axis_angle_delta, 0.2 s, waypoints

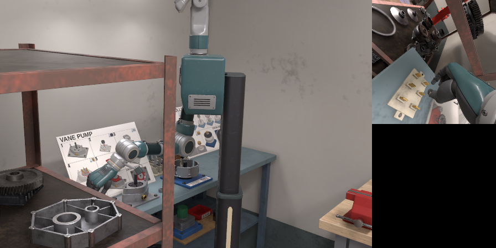R 423 160 60, 30 -16 -94, 60 80 5, 6, tips 15 32 124, 15 61 125, 6 44 75, -10 40 66, -21 39 60. Base. Camera 49 1605 706, 3 -97 -23, -100 -3 3

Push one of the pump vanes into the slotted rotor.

position: 1.0 1.2 -0.7; rotation: 0.01 -0.23 -0.97 6.2; gripper: 0.6; thumb: 0.0 0.0 -0.1; index: 0.0 0.1 0.0; middle: 0.0 0.1 0.0; ring: 0.0 0.0 0.0; little: 0.0 0.0 0.0
base: 0.0 0.0 0.0
